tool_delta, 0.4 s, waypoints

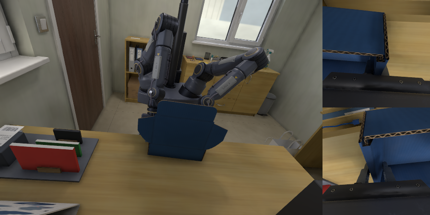R 15 520 536, -1 86 -50, 100 -2 -6, 31. L 258 535 530, -3 85 -53, 100 0 -5, 9. Base. Camera 560, 7 53 85, 99 -12 0

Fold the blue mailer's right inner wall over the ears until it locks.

R502502506503500499492 L499501501500498500491 B500500500
